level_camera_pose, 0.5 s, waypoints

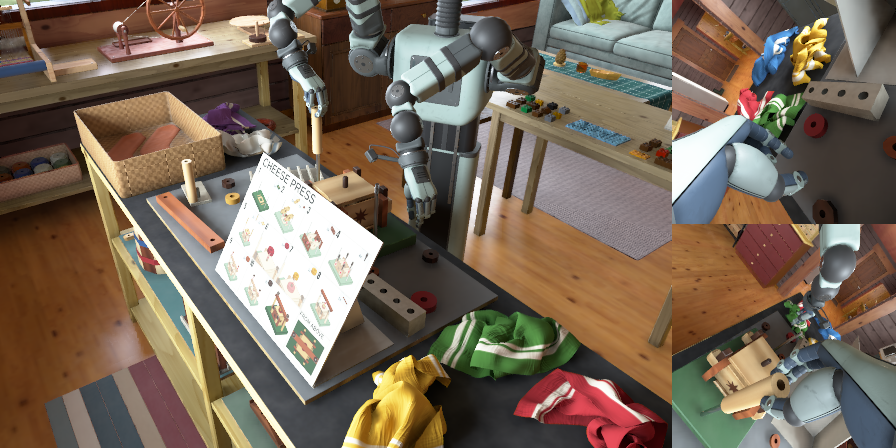R -53 526 1319, 4 100 1, 63 -1 -78, 18, tips 13 23 104, 20 55 106, 5 53 105, -8 36 47. L 171 659 1022, 0 100 0, -33 0 94, 10, tips 13 -23 104, 13 -56 106, 5 -37 63, -8 -34 56. Base. Camera 1633, 0 55 84, 100 0 0
R487632580504600501563499422018t500500500i500500500m500500500r500500500 L543665505500600500467500594010t500500500i500500500m500500500r500500500 B500500500

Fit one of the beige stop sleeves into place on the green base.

R487648580504600501563499422003t502511497i498490497m500497499r500499500 L543665505500600500467500594011r500501499
